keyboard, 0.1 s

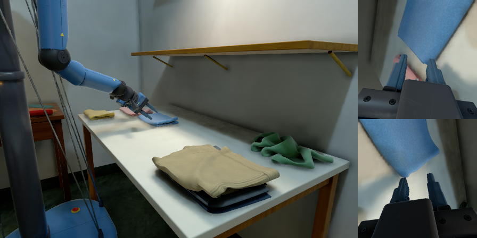R -138 273 1175, 66 65 38, 64 -75 17, 35. L -246 272 1343, 62 66 43, -44 74 -50, 37. Base. Camera 350, 0 25 97, 100 0 0

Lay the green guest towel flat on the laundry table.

R> d1 r5 s2 i1 e3 j2 z4 L> r5 k2 q2
